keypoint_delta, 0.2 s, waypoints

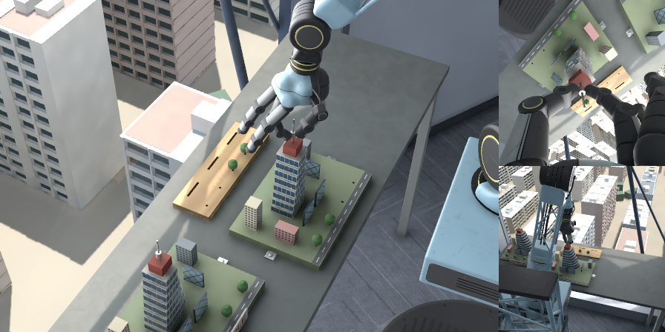R 94 1209 1266, -8 100 -3, -95 -9 -29, 8, tips 0 -17 176, 30 106 170, 0 14 178, -30 106 170. Base. Camera 1466, 0 72 69, 100 0 0

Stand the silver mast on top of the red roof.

R501503500492500498507501502t500503499i500500500m500495498r500500500 B500500500
